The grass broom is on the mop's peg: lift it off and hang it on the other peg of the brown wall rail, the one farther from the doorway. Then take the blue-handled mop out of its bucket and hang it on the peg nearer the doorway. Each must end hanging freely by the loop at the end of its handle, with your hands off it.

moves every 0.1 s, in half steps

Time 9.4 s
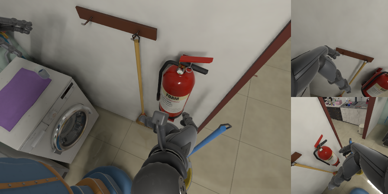C563 R512604288465565567592538511096t517487622i529606624m506607625r482607621e521603187 L399602358578562505503504400096t517513622i529394624m506393625r482393621e314636331

R499498497 L499498497r500501500
L504500497i500501500m500501500
L513506502500498500500
L526516506501494498500t500496501i500502501m500502500r500502500
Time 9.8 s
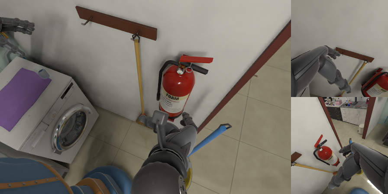C563 R512604288465565567592538511096t517487622i529606624m506607625r482607621e521603187 L401603359578562506504504400096t517513622i529395624m506394625r482394621e314635332

L539526510501492498500t500489503i500505502m500504501r500505500
R500498496 L555534516501490498500t500496501i500504501m500505500
L568542520499488497500t500492502i500506501m500501500r501506500
L560540518499490497500t500483502i499510502m500503500e498434523
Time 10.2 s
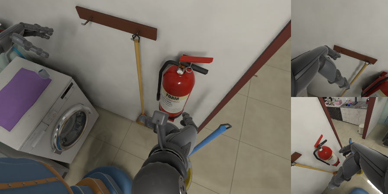C563 R513604288465565567592538511096t517487622i529606624m506607625r482607621e521603187 L415612364578561511512503401087t517504624i528404626m506398625r483400621e314629335

L543528512501492498500t500498500i500500499m500504500e495430520
R498496495 L530520506501494498500i500496498e498432517
L526518506501494498500i501493497e503444517
L524518510499494497500t500504499e523480518
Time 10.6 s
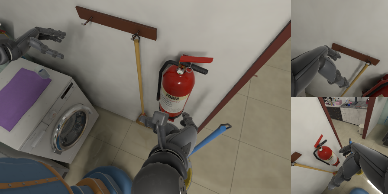C563 R512604288465565567592538511096t517487622i529606624m506607625r482607621e521603187 L422617366579560516517503402083t517503624i528405626m506402625r483402621e314615338

L533522514499492497500t500498499m500504500r500504500
L551536518501490498500i500501499
L570546521501490498500t500493501i500503501m500502500r500505500
L579552521499488497500t500499500i500501500r500501500
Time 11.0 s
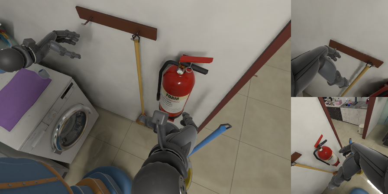C563 R513604288465565567592538511096t517487622i529606624m506607625r482607621e521603187 L435626372578558521524502403077t517499624i528405625m506405625r483406621e329630343

L579552521499486497500t500495500i500504500m500505500r500505500
L576552522501486498500t500498500i500505500m500505500r500505500e595556497
L574552521501486498500t500497500i499506500m500508500e588544492
L575550523500486496500t500496500r500505500e588540487
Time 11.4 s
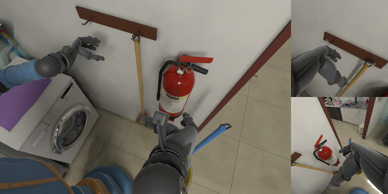C563 R513604288465565567592538511096t517487622i529606624m506607625r482607621e521603187 L452638377576557529534502406068t517496624i527411625m506411625r484411621e351643342

L576552526500486496500t500493500i499506500m500505500r500505500e586534484
L574552525499486497500t500497500i500503500m500505500r500505500e585528481
L571548523499486497500t500497500i499506500m500505500r500505500e581520480
L559542520499488497500t500497500i500503500m500505500r500505500e570514481
